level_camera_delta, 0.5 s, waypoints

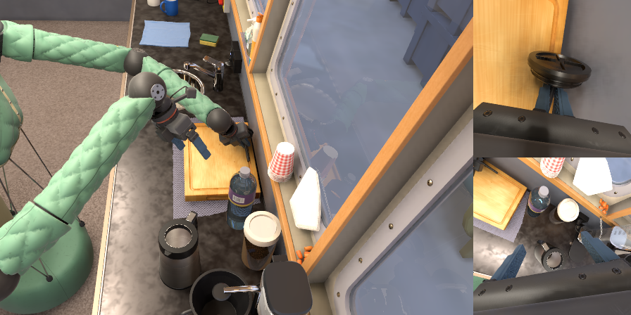R -60 767 733, 50 87 -4, 66 -41 -64, 101. L 121 1132 1127, 54 80 26, 83 -56 -1, 10. Camera 1199, 5 73 68, 100 -7 0

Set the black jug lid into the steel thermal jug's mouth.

R500501506496493500500 L449416460514547489490
